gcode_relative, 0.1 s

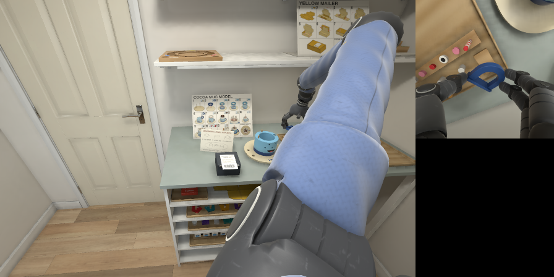R 134 -1245 113, 7 -24 -97, 100 2 7, 69, tips 0 -46 177, 15 49 178, -15 42 178. Base. Head -60 32. Camera 97 -90 664, 43 -73 -53, -86 -51 0

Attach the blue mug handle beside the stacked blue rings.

G91 G1 X1.2 Y4.0 Z7.2 A-3.0 B-0.4 C7.8 S54.3
